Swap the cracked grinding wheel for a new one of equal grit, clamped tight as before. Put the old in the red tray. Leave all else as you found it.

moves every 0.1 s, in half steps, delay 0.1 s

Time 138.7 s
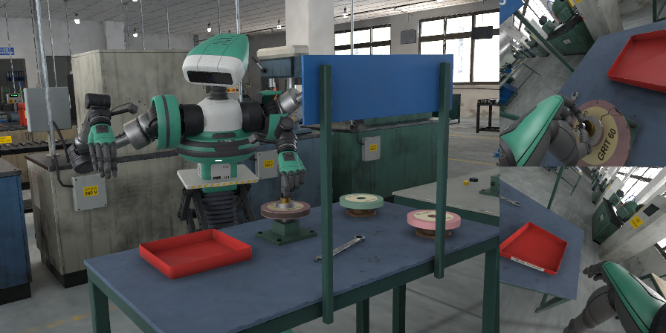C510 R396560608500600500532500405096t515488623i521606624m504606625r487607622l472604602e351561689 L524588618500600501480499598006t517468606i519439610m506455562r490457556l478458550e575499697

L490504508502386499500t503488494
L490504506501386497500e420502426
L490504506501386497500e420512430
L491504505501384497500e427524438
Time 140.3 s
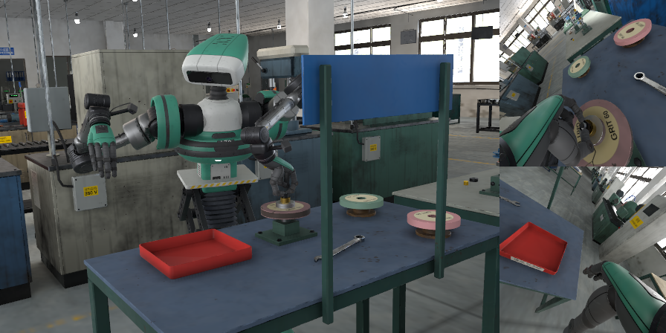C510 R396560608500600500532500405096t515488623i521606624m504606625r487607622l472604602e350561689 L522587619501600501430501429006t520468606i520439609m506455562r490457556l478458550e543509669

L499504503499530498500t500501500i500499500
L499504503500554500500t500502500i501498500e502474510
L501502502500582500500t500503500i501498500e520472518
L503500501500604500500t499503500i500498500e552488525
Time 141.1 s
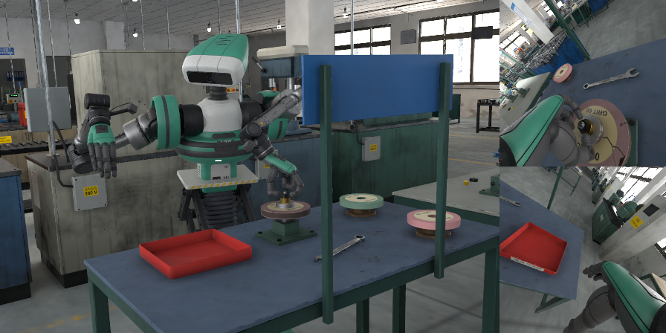C510 R396560608500600500532500405096t515488623i521606624m504606625r487607622l472604602e351561689 L523588619501600501405501533018t518476606i519430608m506456567r490459559l478460553e555503677

L500498500500614500500i499502500m500500505e576492565
L502498499501616502500m500501505r500499503l501501504
L501498497499616503500r500500502l500500502e586534574
L503500497499612503500r500500502
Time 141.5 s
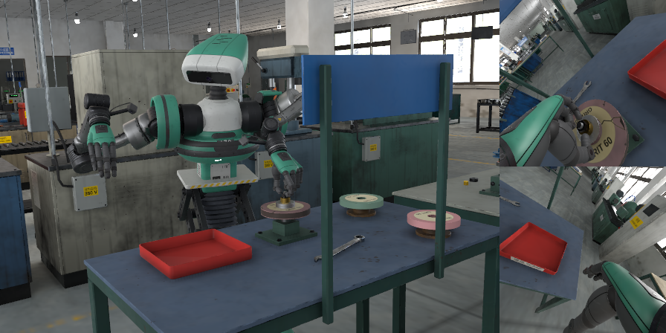C510 R396560608500600500532500405096t515488623i521606624m504606625r487607622l472604602e350561689 L523587619501600502463499593017t517475606i517431607m506456573r490459564l479461559e571502690

L503500497498596501500
L503500497498580501500
L500500496501572502500
L502498495501568502500e521540511
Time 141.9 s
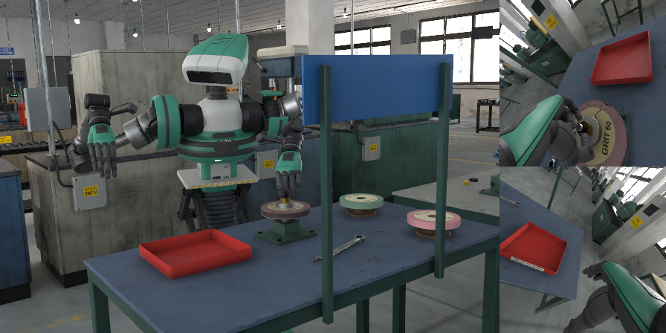C510 R396560609500600500532500405096t515488623i521606624m504606625r487607622l472604602e351561689 L523588619502600501531499595016t517475606i517431607m506457574r490460566l478461559e582508701

L502498495498566501500e527570504
L506502498498568501500e521582498
L504502499500574500500e509590486
L502500499500586500500e496584472
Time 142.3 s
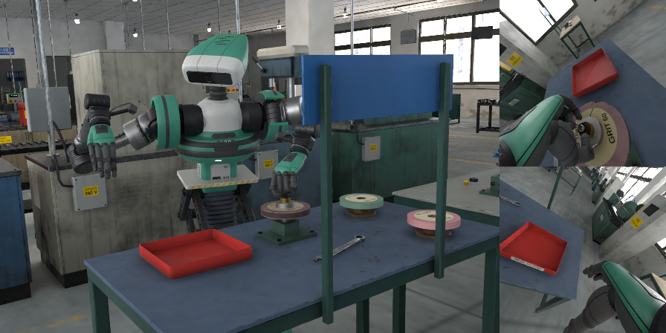C510 R396560608500600500532500405096t515488623i521606624m504606625r487607622l472604602e350561689 L523588618501600501573499568016t517475606i517431607m506457574r490460566l478461559e587521702

L500504500500598500500
L497500499500608500500
L496498500500614500500
L496500501500616500500e427508415
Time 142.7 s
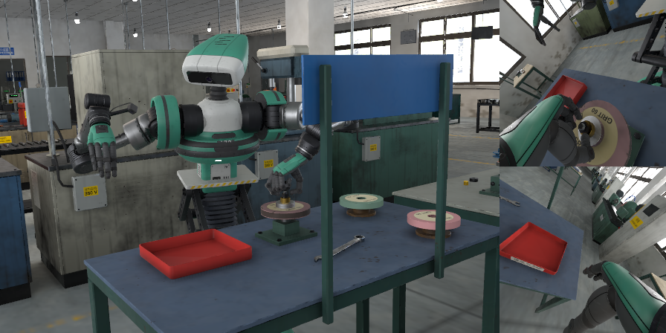C510 R396560608500600500532500405096t515488623i521606624m504606625r487607622l472604602e351561689 L522588618500600501600500501016t517475606i517431607m506457574r490460566l478461559e582534693

L496500501500618500500e415492417
L496500501499618498500
L496502501499616496500e410488434
L499502503500616496500e416480449
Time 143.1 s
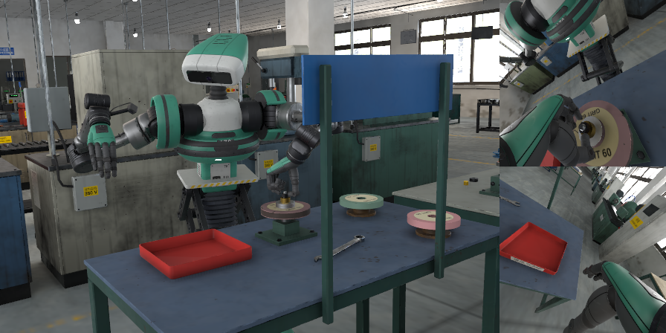C510 R396560608500600500532500405096t515488623i521606624m504606625r487607622l472604602e350561689 L521588619499600501566501425016t517475606i517431607m506457574r490460566l478461559e566535676

L501498502500612496500e428468463
L501496502499592496500e451464478
L503498501499566496500e468466489
L503498501499536498500
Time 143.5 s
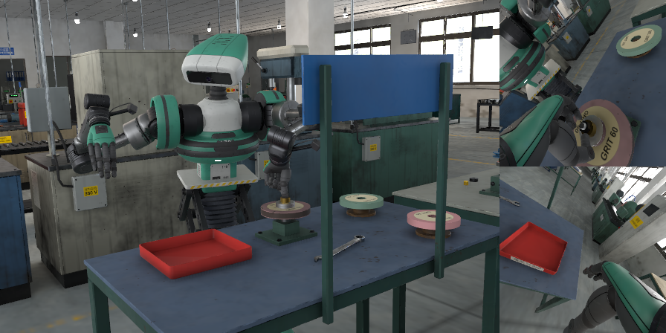C510 R396560608500600500532500405096t515488623i521606624m504606625r487607622l472604602e350561689 L521588619500600501499501400016t517475606i517431607m506457574r490460566l478461559e552530668

L502498499499512498500
hold
L502500499
hold
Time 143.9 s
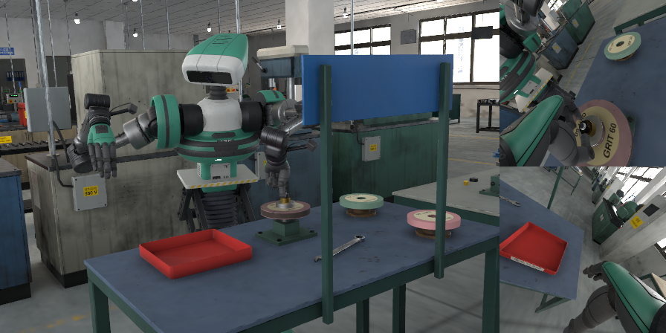C510 R396560608500600500532500405096t515488623i521606624m504606625r487607622l472604602e351561689 L522588619501600501488501401016t517475606i517431607m506457574r490460566l478461559e550528667

hold
hold
L502500499
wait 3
Lt500495500i500505500
L499500498500498500500
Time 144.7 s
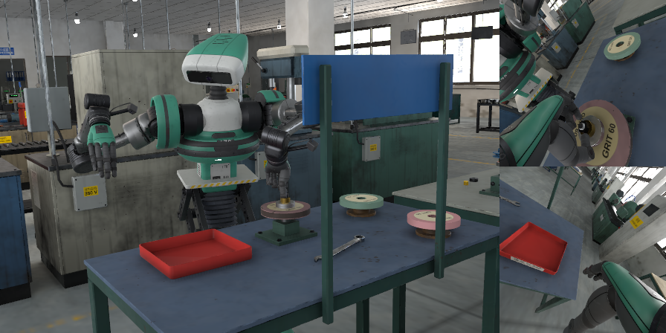C510 R396560608500600500532500405096t515488623i521606624m504606625r487607622l472604602e350561689 L522588619501600501489501401016t517475606i517431607m506457574r490460566l478461559e550528667

L499500498500496500500i501505500
L500500500500496500500t500498500i501505500
L500500500500494500500t500500501i501505500
L500500500500488500500t500501499i500501499
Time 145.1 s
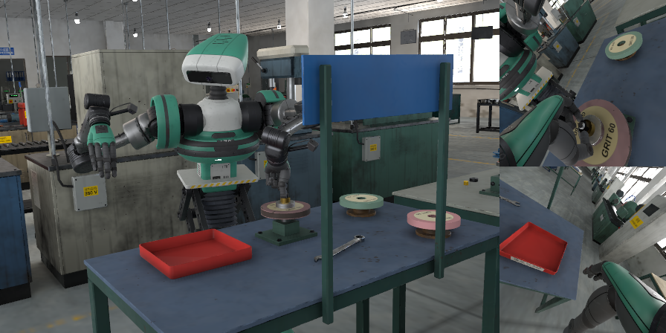C510 R396560608500600500532500405096t515488623i521606624m504606625r487607622l472604602e350561689 L522588619501600501491501400009t517470606i518437608m506457574r490460566l478461559e550528667

L500500500500470500500t500498498i500503497m500500498r500500498l501500498
L501500497500446500500t501494497i501506496m500500497r500500497e520504507
L501498497500418500500m500500497l501500497
L503496497500398500500t501494498i501507498m500500497r500500497e562504532
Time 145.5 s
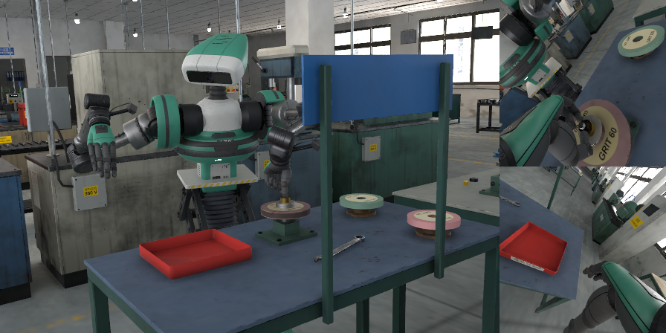C510 R396560608500600500532500405096t515488623i521606624m504606625r487607622l472604602e351561689 L522588619501600501513501401007t517470605i518439606m506457572r490460564l479461558e552529668

L503496497500388500500t501494498m500500497r500500497l501500498
L504496499500384500500t501494498m500500497r500500497l500500498e587494559
L504496499498384501500i501508497m500500497r500500497l500500498
L502496499498384501500m500500497l500500498e584482579
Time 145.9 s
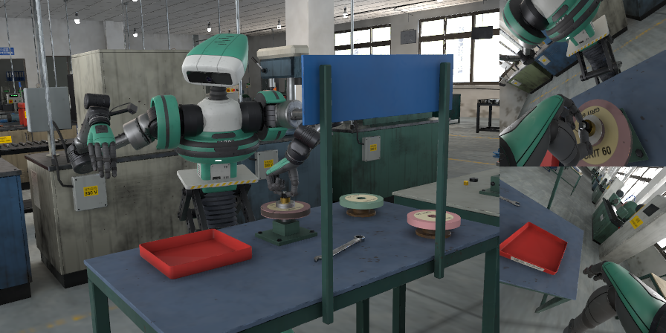C510 R396560608500600500532500405096t515488623i521606624m504606625r487607622l472604602e351561689 L522588618502600501580500440006t518469606i518439607m506457569r490460561l479460555e567529677

L503496501498384501500m500500497r500499497l500499498
L503496501499386503500e559466580
L501496502499394503500t500494496m500499497l500499498
L499496503498404501500r500499499
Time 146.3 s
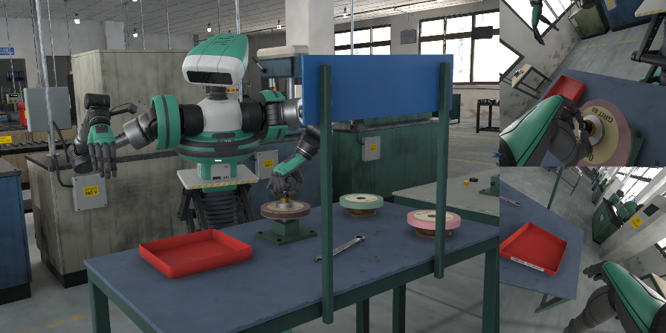C510 R396560608500600500532500405096t515488623i521606624m504606625r487607622l472604602e351561689 L523588617502600502598498521006t518469607i518439608m506456565r490459558l479460553e582524693

L497496503498416501500e506440538
L495496504498428501500
L494496502498436501500r499499499l500499499
L493498505500438500500e479446502
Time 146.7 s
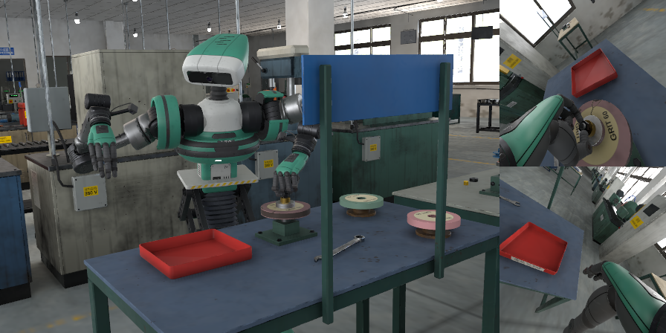C510 R396560608500600500532500405096t515488623i521606624m504606625r487607622l472604602e351561689 L524588618501600501566498575007t517469607i518439608m506455563r490458557l478459551e584513701

L493498505500436500500e490480497
L495498504499434498500e504516494
L497500503499432498500e505532485
L497500503501420497500
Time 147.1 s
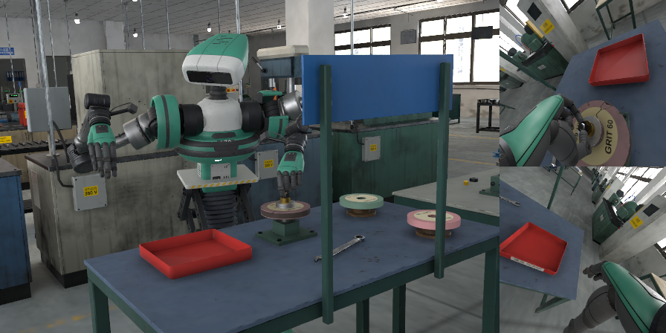C510 R396560608500600500532500405096t515488623i521606624m504606625r487607622l472604602e351561689 L524588618500600501524499597006t516468606i518438608m506455563r490458556l478458550e583508702

L497500503501402497500
L497500503499390498500
L497500503499386498500e429490422
L497502503501384497500
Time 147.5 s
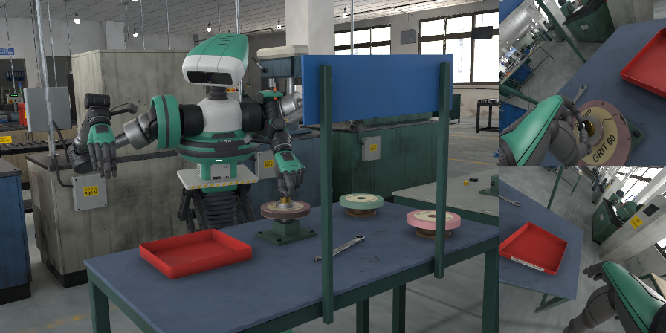C510 R396560608500600500532500405096t515488623i521606624m504606625r487607622l472604602e350561689 L524587618500600501457499590006t517468606i518438608m506455563r490458556l478458550e577509692

L497502503501384497500e418504426
L497502503501384497500e420508436
L496502501501384497500
L496502501502386499500e436532452
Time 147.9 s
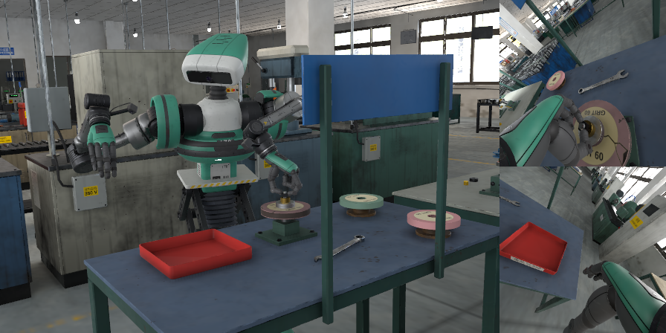C510 R396560608500600500532500405096t515488623i521606624m504606625r487607622l472604602e350561689 L523587619501600500404501526006t518468606i518438608m506455563r490458556l478458550e561509677

L496502501502386499500
L496502501502398499500e457528472
L494502502502424499500e455494483
Re500498500 L496502501502448499500e444456494
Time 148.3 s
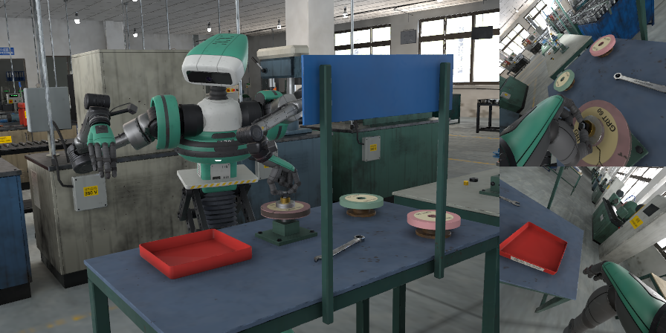C510 R396560608500600500532500405096t515488623i521606624m504606625r487607622l472604602e351561689 L523587619501600500415501448006t518468606i518438608m506455563r490458556l478458550e550516669

L496502501500472500500t501495498r500499500
Le480484499
hold
hold
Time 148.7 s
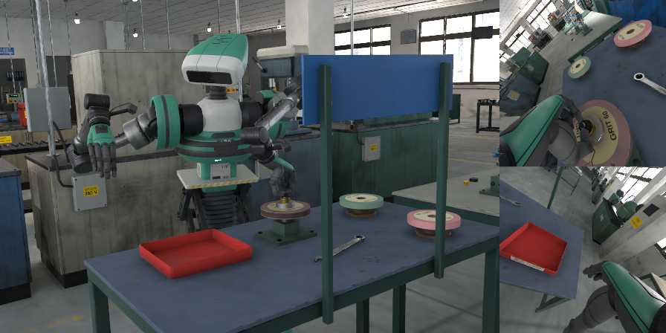C510 R396560609500600500532500405096t515488623i521606624m504606625r487607622l472604602e350561689 L522587619501600501430501428006t519468605i518438608m506455563r490457556l478458550e542510669

L501502502500504500500t499497499i501506497
L501502502500510500500t500499500i500502500
L501502502500528500500t500501500i500499500
L501502502500554500500t500502500i500498500
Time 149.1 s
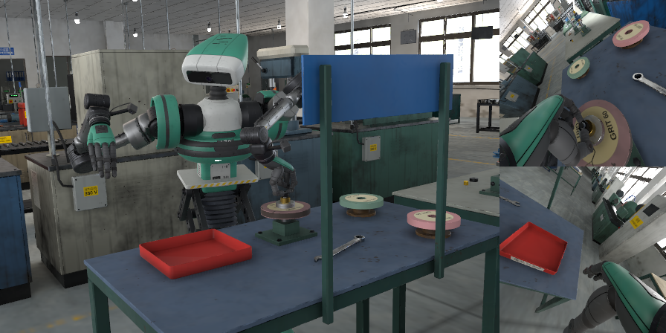C510 R396560608500600500532500405096t515488623i521606624m504606625r487607622l472604602e350561689 L522587619501600500428501430006t519468606i518438608m506455563r490457556l478458550e542509669

L501500502502584499500t500503501i500498500
L503500501502604499500t500503501i500497500e546482525
L503498501500614500500t499505500i499495499m500501503r500501502l500501501e573494534
L502498499499616503500t498504500i499495499m500500506r500502505l501502505
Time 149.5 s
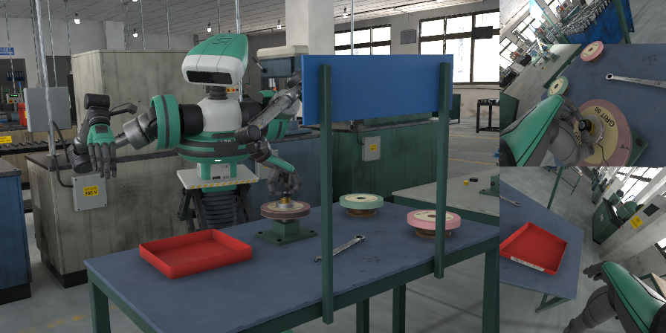C510 R396560608500600500532500405096t515488623i521606624m504606625r487607622l472604602e350561689 L523588619502600501402502479011t519471606i518435609m506455563r490457556l478458550e547505673

L503496497499614503500t498502500i499497500m500502507r500501504l500501504
L501498497500614500500i500499500m500500506r500503504l501502504e570480559
L500498500500614500500i500501500m500500505r500502504l501501504
L500498500498616501500l501501504e577502573
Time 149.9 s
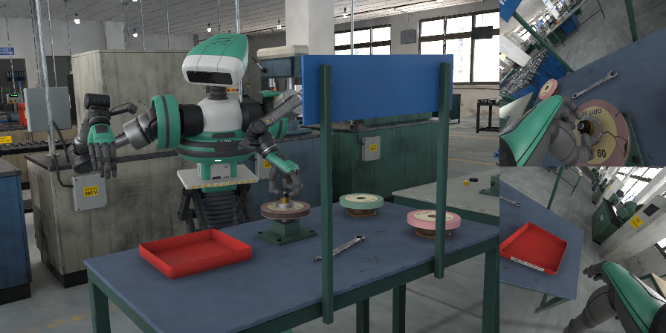C510 R396560608500600500532500405096t515488623i521606624m504606625r487607622l472604602e350561689 L523587619501600501420500561016t518475606i517430608m506457570r490459561l478460555e563502683

L501500497499616503500m500500502e584532575
L503498497499612503500r500500502
L505500496498594501500m500500501l500500501
L503498497498578501500r500499501
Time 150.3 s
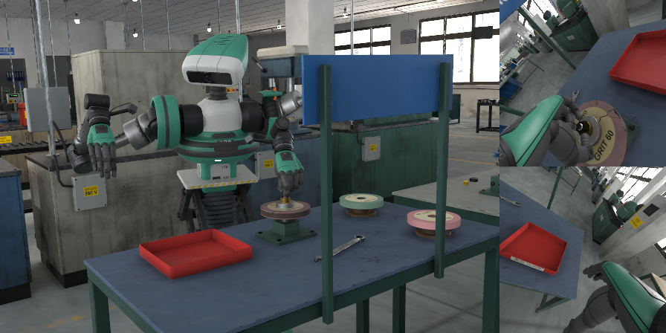C510 R396560609500600500532500405096t515488623i521606624m504606625r487607622l472604602e350561689 L523587619501600502494498600016t517475606i517431608m506457574r490461565l479461559e579507698

L500500496499570503500r500499501
L502498495499568503500e519538510
Re500498500 L503500497498568501500e523566504
L504500499500570500500e520586497
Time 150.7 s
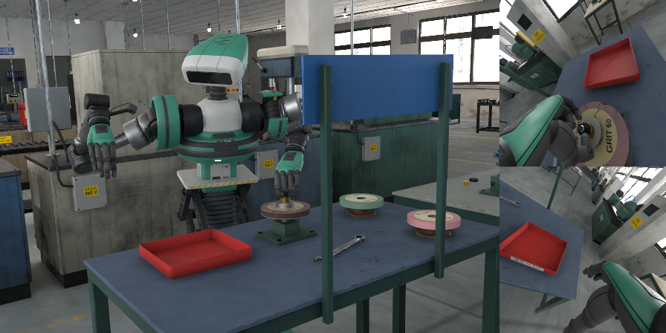C510 R396560609500600500532500405096t515488623i521606624m504606625r487607622l472604602e350561689 L523587618501600501547499588016t517474606i517431608m506457574r490460566l478461559e585512702

L504500499499576498500e509592486
L502502499499588498500e492584467
L499504498500598500500
L497500497501608502500
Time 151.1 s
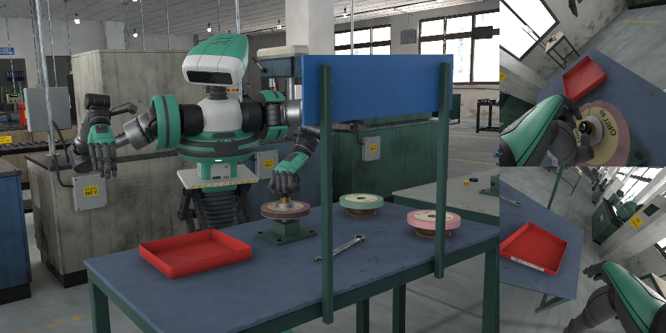C510 R396560609500600500532500405096t515488623i521606624m504606625r487607622l472604602e350561689 L523588618501600501587498549016t517474606i517431608m506457574r490460566l478461559e586530699

L496500500500614500500
L496500501500616500500e427506416
L496500501500616500500e417492418
L496500501499616498500e411486425
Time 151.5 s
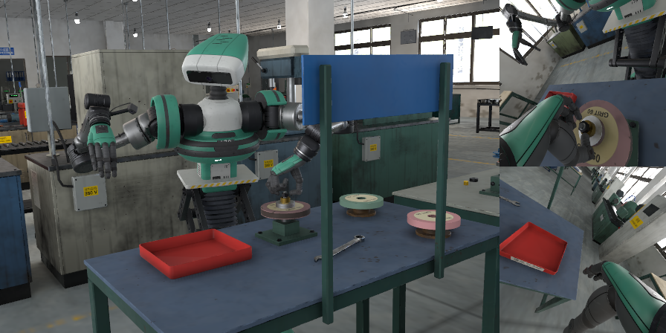C510 R396560608500600500532500405096t515488623i521606624m504606625r487607622l472604602e350561689 L522588618500600501595501469016t517474606i517431608m506457574r490460566l478461559e575536684

L499500503499616498500
L501500502499618498500e413486447
L499500503499612498500e428468463
L501498502499592496500e448454477
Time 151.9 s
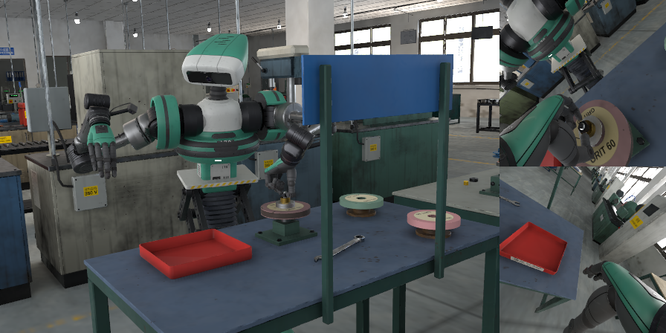C510 R396560608500600500532500405096t515488623i521606624m504606625r487607622l472604602e350561689 L522588618498600502539502408016t517474606i517431608m506457574r490460566l478461559e557534670

L503498501499566496500e468460489
L503496501499536498500
L502498499499512498500
hold
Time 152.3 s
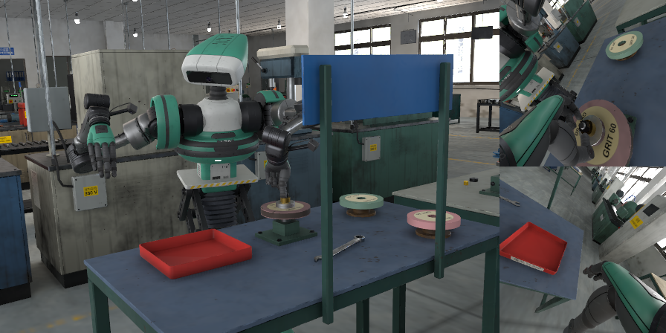C510 R396560608500600500532500405096t515488623i521606624m504606625r487607622l472604602e350561689 L522587619500600502489502401016t517474606i517431608m506457574r490460566l478461559e549527667

hold
L500500500499498498500t500497500i500503500
Lt500495500i501505500
L501500502500496500500i501505500
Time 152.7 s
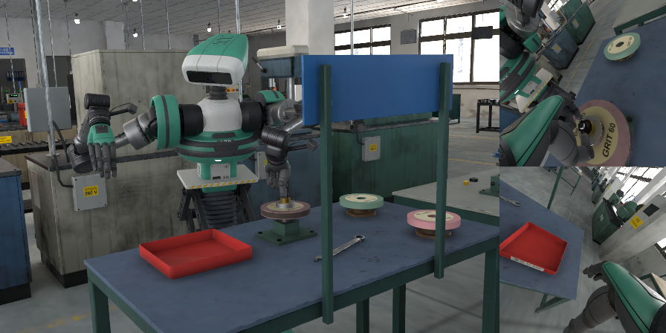C510 R396560608500600500532500405096t515488623i521606624m504606625r487607622l472604602e350561689 L522587619501600502489502401015t517474606i517432608m506457574r490460566l478461559e549527667

L501500502500496500500i501505500
L500500500500494500500t500503500i501505500
L500498500500488500500t500502499i500501499
L500498500500468500500t500498499i500503498m500500498r500500499l501500499
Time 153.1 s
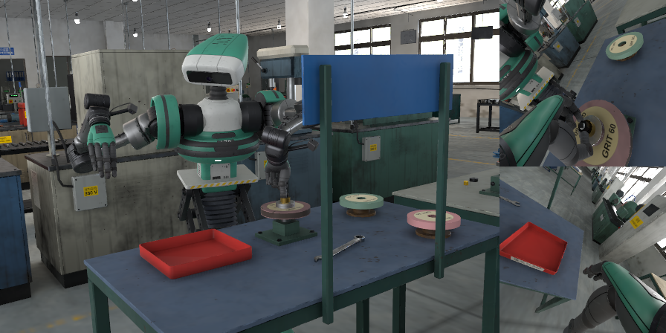C510 R396560608500600500532500405096t515488623i521606624m504606625r487607622l472604602e350561689 L522588619501600502492502400009t517471607i518437608m506457574r490460566l478461559e549527667

L501500497500446500500t501494498i501506497m500500497r500500497l501500497e518504508
L501500497500420500500t501494498i501506497m500500497
L501498497500398500500m500500497r500500497l501500497e561502530
L503498497500386500500m500500497r500500497l501499497
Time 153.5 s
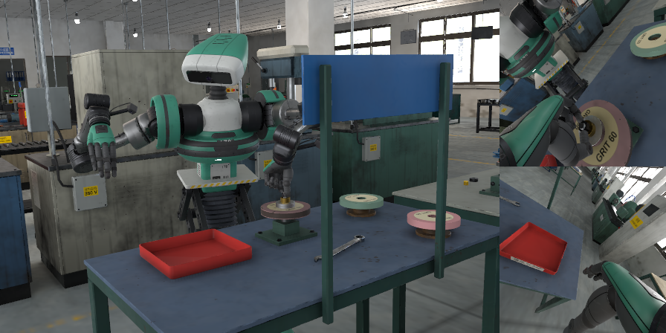C510 R396560608500600500532500405096t515488623i521606624m504606625r487607622l472604602e350561689 L522587618501600501530501405007t517469605i518439607m506457572r490460564l479461557e554529669

L503498497500384500500t501493498i501508498m500500497e587494559
L504498499498386501500i501508497m500500497r500500497l500500498
L503498501498386501500i501509497m500500497l500500498e584484579
L503498501498384501500m500500497r500499497l500500498
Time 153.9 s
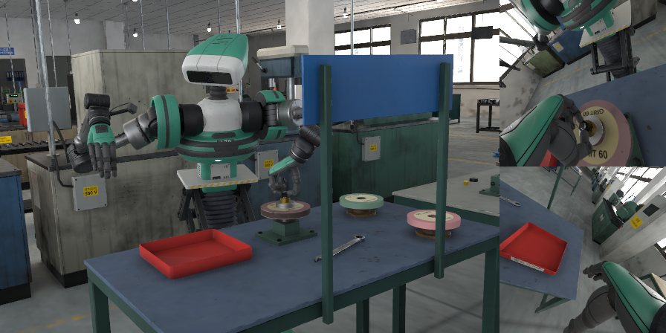C510 R396560608500600500532500405096t515488623i521606624m504606625r487607622l472604602e350561689 L522587618501600501591499458006t518469606i518439608m507456568r490460560l479460554e571528680

L503498501498386501500e559464580
L501498502498394501500m500499497r500499498l500499499
L499498503498404501500
L497498503499416503500e505442536
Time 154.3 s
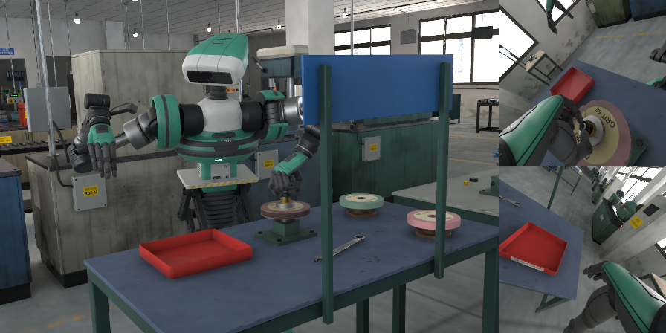C510 R396560609500600500532500405096t515488623i521606624m504606625r487607622l472604602e350561689 L523587617502600502592498539006t518469607i518439608m507456564r490459558l479460552e584521696

L497498503499430503500t501493496r499499499l500499499
L495498504498438501500e475426507
L493498505500442500500
L493500505502442499500r500499499e473450496
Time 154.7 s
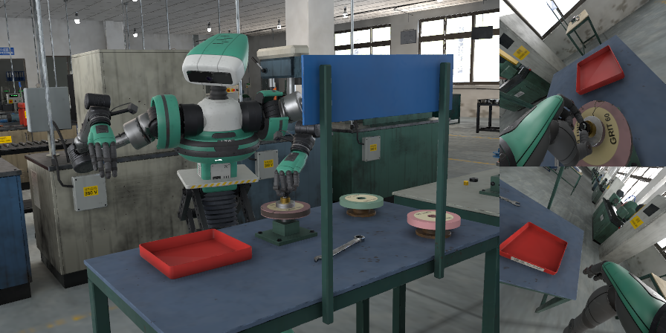C510 R396560608500600500532500405096t515488623i521606624m504606625r487607622l472604602e350561689 L524587618500600501557499582007t517469607i518439608m507455563r490458556l478459551e582508702

L495500504501440497500e491492493
L495500504499438498500e507524491
L497500503499432498500e505532481
L497502503501414497500
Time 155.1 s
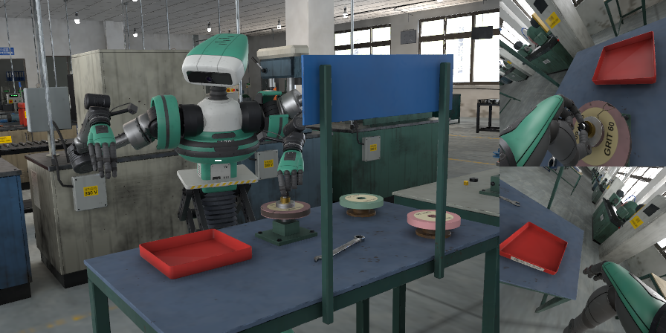C510 R396560608500600500532500405096t515488623i521606624m504606625r487607622l472604602e350561689 L524587618500600501516499599006t516468607i518439609m507455563r490457556l478459551e580504701

L495502504501396497500
L495502504499388498500e433488427
L495502504501386497500
L495502504501386497500e421500428
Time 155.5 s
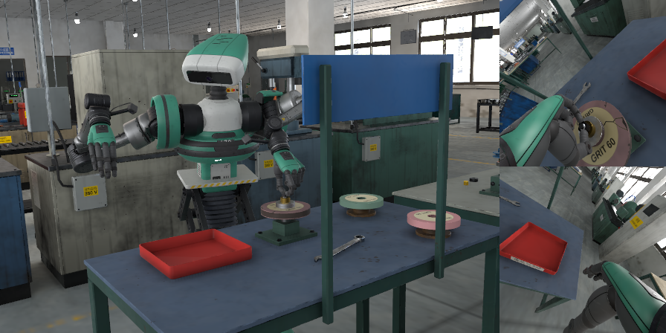C510 R396560609500600500532500405096t515488623i521606624m504606625r487607622l472604602e350561689 L524587618500600501447499585006t517468606i518439609m507455563r490457556l478459551e573505690

L495502504501386497500
L495502504501384497500e424516441
L494502502501384497500
L494502502501386497500e440532456
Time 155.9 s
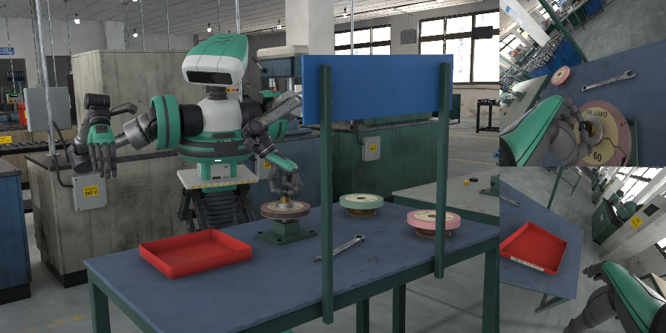C510 R396560608500600500532500405096t515488623i521606624m504606625r487607622l472604602e350561689 L523587619500600500401500516006t518468606i518439609m507455563r490457556l478459551e557507676

L496502501502390499500
L496502501502412499500
L494504502502438499500e467502487
Re500502500 L496504501500460500500t500495498i502509495e457470495
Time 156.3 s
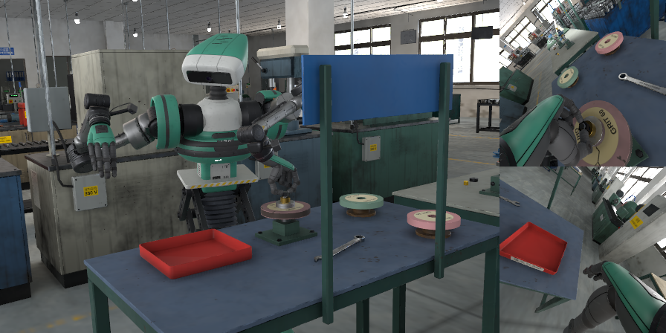C510 R396560608500600500532500405096t515488623i521606624m504606625r487607622l472604602e350561689 L523586619501600500418501443006t518468606i518439609m507455563r490457556l478459551e548514669

L498502501500482500500
hold
hold
L500500500500500500500
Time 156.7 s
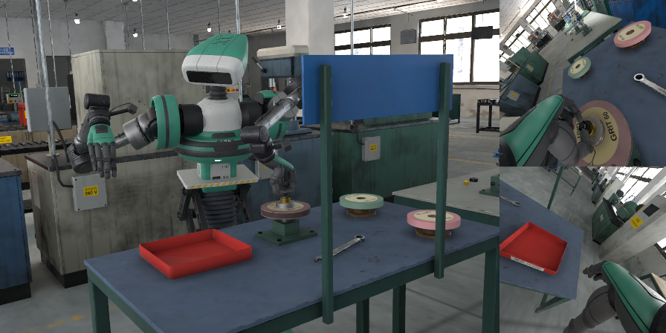C510 R396560609500600500532500405096t515488623i521606624m504606625r487607622l472604602e350561689 L523587619501600500430501429006t518468606i518439608m507455563r490457556l478459551e543510669

hold
hold
hold
L500500500500500500500
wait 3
Lt499495498
L498502501502502499500t500498499i501505498
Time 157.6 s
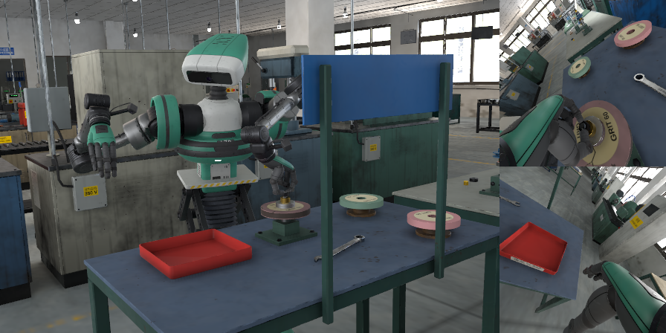C510 R396560609500600500532500405096t515488623i521606624m504606625r487607622l472604602e350561689 L523586619501600500430501428006t518468606i518439608m507455563r490457556l478459551e543510669

L498502501502510499500t500501500i500500501
L498502501502530499500i500499500
L501502502501554502500t500502500i500498500
L501500502501582502500t500503500i500498499e521468520
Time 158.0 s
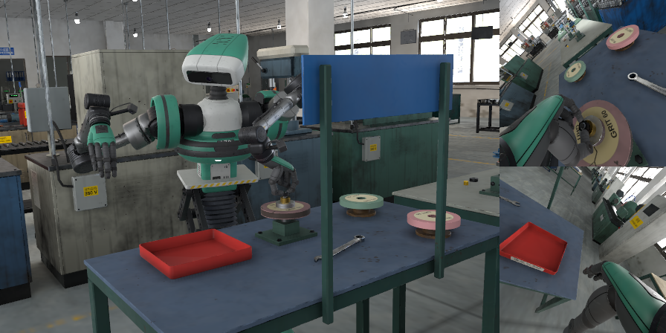C510 R396560608500600500532500405096t515488623i521606624m504606625r487607622l472604602e350561689 L522587619502600501420502440008t519469606i518437609m507455563r490457556l478459551e543509669

L503500501500604500500t500504500i500497499e540472527
L503498501500612500500t499506501i499494499m500501505r500502503l501502502e569492534
L502498499498614501500t499503500i499494499m500500506r500502506l501502505
L503498497498614501500t499501500i499497500m500500506r500501505l500501504
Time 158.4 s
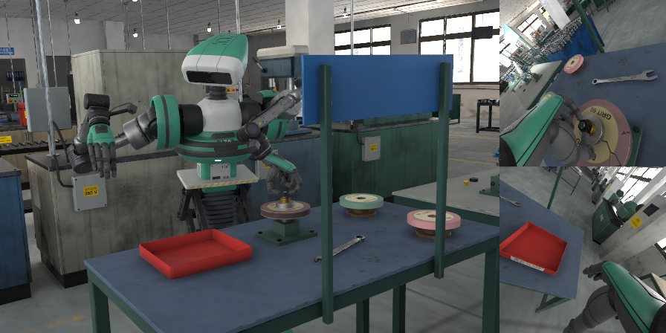C510 R396560609500600500532500405096t515488623i521606624m504606625r487607622l472604602e350561689 L523587619501600501401501511016t518475607i518432608m507456566r490459558l479460552e552505674

L501498497500616500500i499500500m500500506r500500503l500501503
L500498500500616500500m500501505r500500502l500500502e574494566
L502498499501614502500i500501500r500500502
L501498497499614503500m500500502r500500502l501500502e571512573
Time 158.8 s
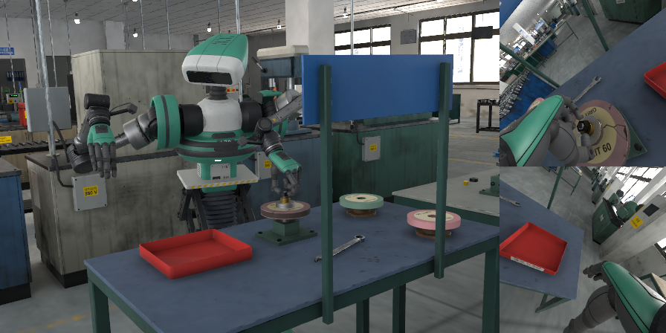C510 R396560608500600500532500405096t515488623i521606624m504606625r487607622l472604602e350561689 L523587619502600501444500583016t517475606i517431608m507457573r490459562l478461556e568503687

L503500497499612503500r500500502
L501498497499598503500r500500502l500500502e543516552
L503500497499580503500r500500502l500500502
L502500495499572503500
